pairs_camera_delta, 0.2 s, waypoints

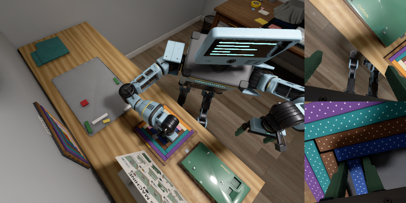R 86 222 957, -2 54 84, -67 -63 39, 28. L 434 155 688, -3 53 85, -96 -24 12, 110. Base. Camera 948, 3 -53 -85

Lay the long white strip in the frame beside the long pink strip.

R: position x=+10 y=-8 z=+6 rotation rx=+0.0 ry=+0.3 rz=+0.4 | base forward=+0 left=+0 turn_left=+0.0
